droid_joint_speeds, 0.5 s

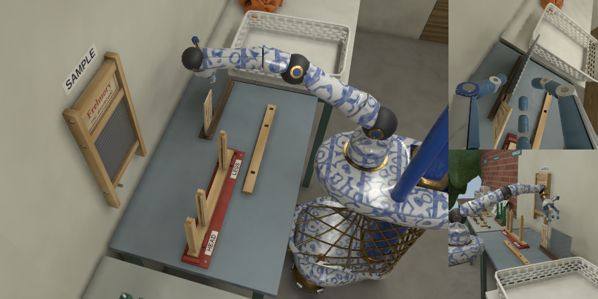R joints 7 59 36 39 -72 98 -168, 686 -124 279, 1 -68 -74, -100 -1 -1, 43, tips 0 -40 147, 21 12 147, -21 12 147. Torso joints 574. Base. Camera 304 959 1291, 18 -57 -80, -96 -28 -1

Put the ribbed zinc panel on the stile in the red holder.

[0.00, 0.00, 0.00, 0.00, 0.00, 0.00, 0.00, 0.69, 0.000, 0.000, 0.000, 0.000, 0.000, 0.000, 0.000, 0.000, 0.000, 0.000, 0.000, -0.082, -0.004]
